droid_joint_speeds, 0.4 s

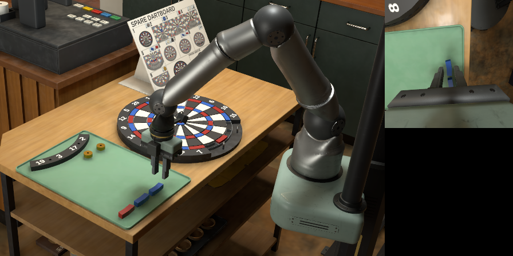R joints -49 32 -32 115 26 40 110, 462 173 66, -1 -1 -100, -94 34 0, 25. Torso joints 488. Base. Camera 76 1518 1029, 19 -84 -50, -96 -26 7

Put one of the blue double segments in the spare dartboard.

[0.03, 0.14, 0.09, -0.06, 0.09, -0.09, -0.02, 0.77, 0.000, 0.000, 0.000, 0.000]
